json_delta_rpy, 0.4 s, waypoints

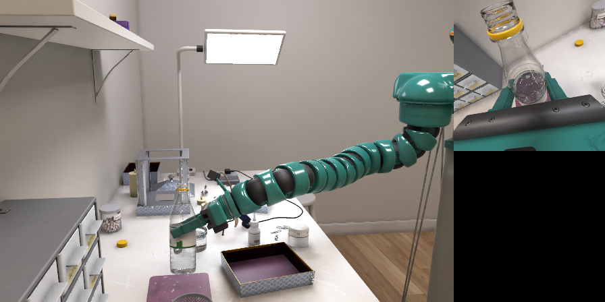R 879 -533 142, 63 -65 -42, -77 -60 -23, 57. Camera 1447 88 528, -75 -62 -22, -64 77 0

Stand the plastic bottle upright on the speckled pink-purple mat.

{"arm": {"position": {"x": 15.3, "y": 24.2, "z": -13.0}, "rotation": {"roll": -8.2, "pitch": 8.8, "yaw": 8.5}, "grip": 0.48}}
